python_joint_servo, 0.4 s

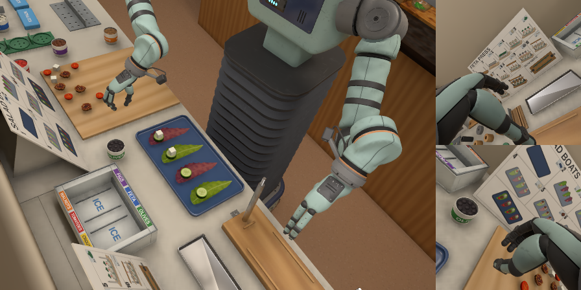R joints 56 53 -78 104 52 -84 120, 489 -207 94, 0 0 -100, 96 -29 0, 23, tips 12 22 104, 18 58 105, 3 57 105. L joints 34 27 24 102 73 -132 41, 506 402 286, 0 0 -100, -100 0 0, 81, tips 13 10 103, 18 -89 104, 3 -90 105. Torso joints 342. Base. Camera 963 445 908, -55 -34 -76, -68 71 17
right.servo_j([0.980, 0.919, -1.361, 1.818, 0.906, -1.470, 2.093])
right.gripper.move(0.023)
right.move_thumb(0.012, 0.022, 0.104)
right.move_index(0.018, 0.058, 0.105)
right.move_middle(0.003, 0.057, 0.105)
left.servo_j([0.596, 0.472, 0.417, 1.787, 1.278, -2.311, 0.724])
left.gripper.move(0.081)
left.move_thumb(0.013, 0.010, 0.103)
left.move_index(0.018, -0.089, 0.104)
left.move_middle(0.003, -0.090, 0.105)
torso.move(0.342)
base.move(0.000, 0.000, 0.000)

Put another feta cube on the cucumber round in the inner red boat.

right.servo_j([0.944, 1.119, -1.350, 1.711, 0.891, -1.193, 1.905])
right.move_thumb(0.012, 0.021, 0.104)
right.move_middle(0.003, 0.058, 0.105)
left.servo_j([0.597, 0.473, 0.417, 1.787, 1.279, -2.313, 0.725])
